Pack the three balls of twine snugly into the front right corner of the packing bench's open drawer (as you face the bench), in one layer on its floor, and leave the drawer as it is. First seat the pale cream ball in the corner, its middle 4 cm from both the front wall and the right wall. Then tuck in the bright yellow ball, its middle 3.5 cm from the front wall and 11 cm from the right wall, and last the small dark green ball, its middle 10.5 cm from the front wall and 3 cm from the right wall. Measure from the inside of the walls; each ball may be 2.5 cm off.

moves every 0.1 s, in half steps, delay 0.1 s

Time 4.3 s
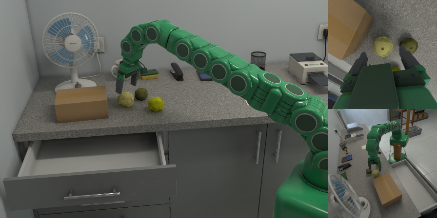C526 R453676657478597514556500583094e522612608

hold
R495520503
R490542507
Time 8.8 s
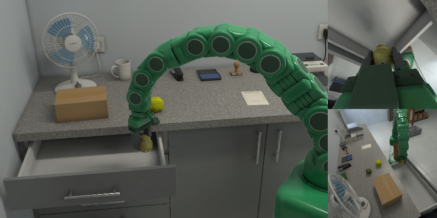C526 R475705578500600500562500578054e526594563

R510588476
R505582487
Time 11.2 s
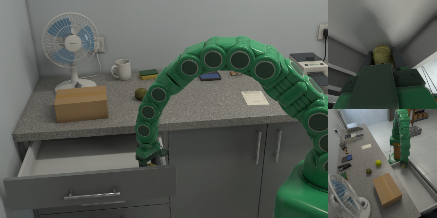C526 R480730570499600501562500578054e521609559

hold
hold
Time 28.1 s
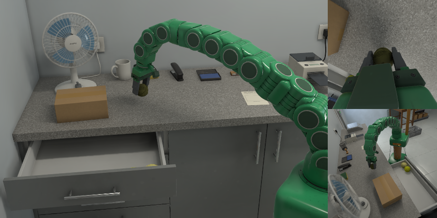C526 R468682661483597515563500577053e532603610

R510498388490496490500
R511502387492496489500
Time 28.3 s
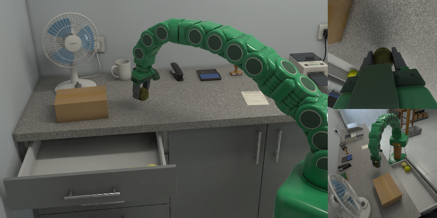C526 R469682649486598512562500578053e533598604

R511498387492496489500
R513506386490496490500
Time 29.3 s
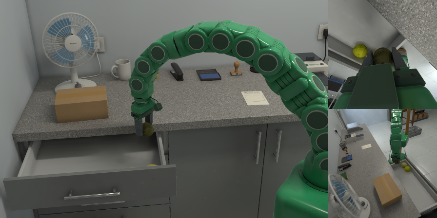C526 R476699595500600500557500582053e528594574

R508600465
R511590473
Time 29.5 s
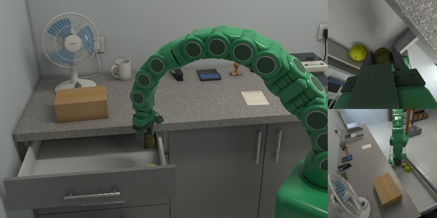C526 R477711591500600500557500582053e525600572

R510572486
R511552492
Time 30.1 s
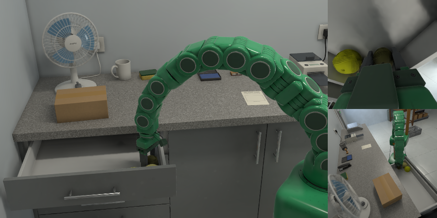C526 R480730586500600500557500582053e521611571

R499502498
hold
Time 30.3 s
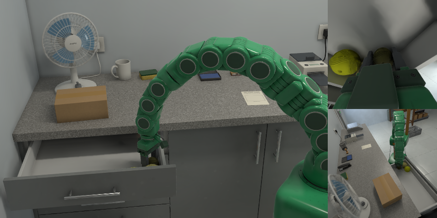C526 R481732586500600500557500582053e521612570

hold
R500500500
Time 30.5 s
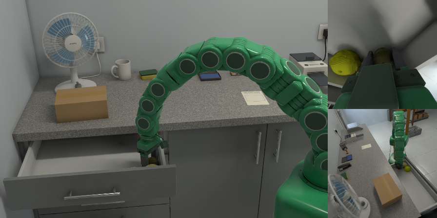C526 R481732586500600500557500582053e521612570

hold
hold
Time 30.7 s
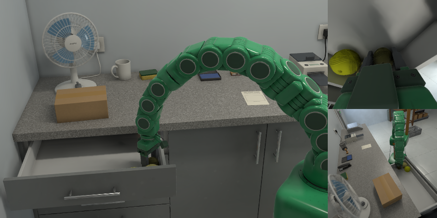C526 R481732586500600500557500582053e521612570

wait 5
R500500500500500500511
hold
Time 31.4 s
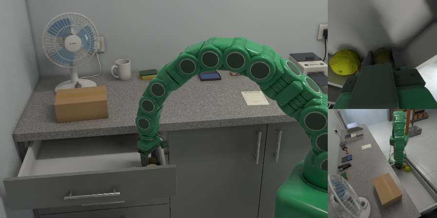C526 R481732586500600500557500582053e521612570

hold
hold
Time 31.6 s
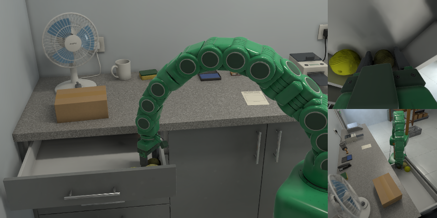C526 R481732586500600500557500582064e521612570

hold
R498486501
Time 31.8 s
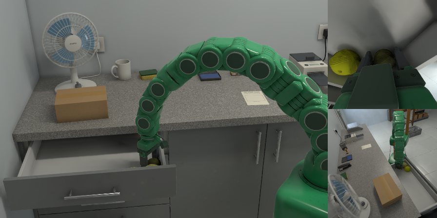C526 R481732586500600500557500582064e521612570

R495466503500500500507
R492438506
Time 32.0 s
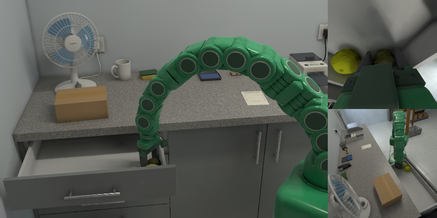C526 R480730586500600500557500582064e521611570

R490414507500500500517
R490400507
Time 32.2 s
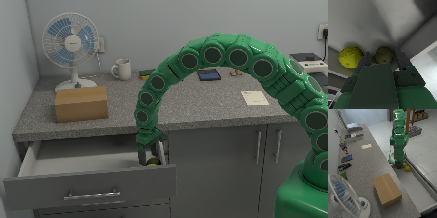C526 R479722586500600500557500582078e522607570

R493398505499500498508
R495404503
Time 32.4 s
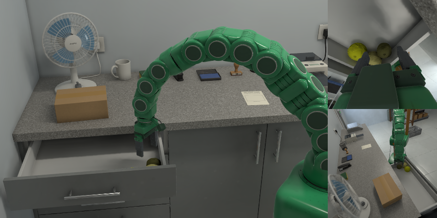C526 R478711587499600500557500582089e525600569

R495410506500500500504
R496426505
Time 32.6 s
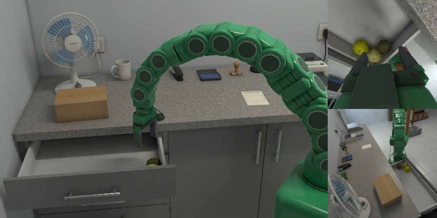C526 R477700587500600500557500582094e528594569

R498450501
R498472501
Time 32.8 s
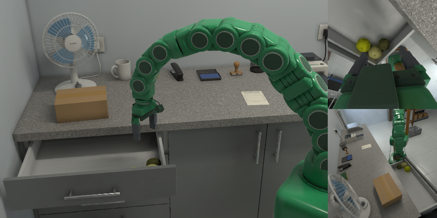C526 R477693588499600500557500582094e530589568

hold
hold
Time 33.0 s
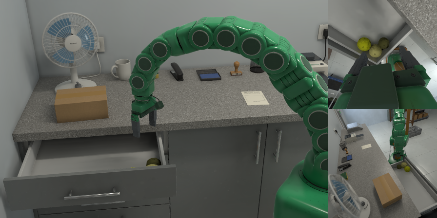C526 R477690588499600500557500582094e531587568

hold
hold
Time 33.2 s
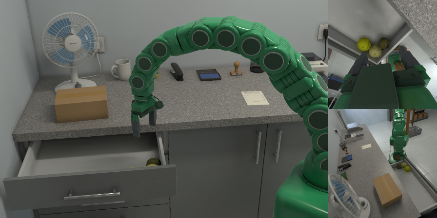C526 R477691588500600500557500582094e531587568

hold
hold
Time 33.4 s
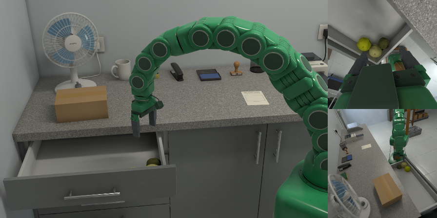C526 R477691588500600500557500582094e531587568

hold
hold
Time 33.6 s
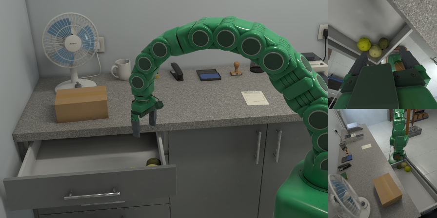C526 R477691588500600500557500582094e531587568

hold
hold
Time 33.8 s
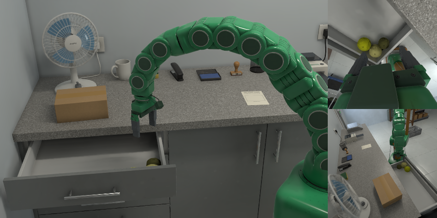C526 R477691588500600500557500582094e531587568

done
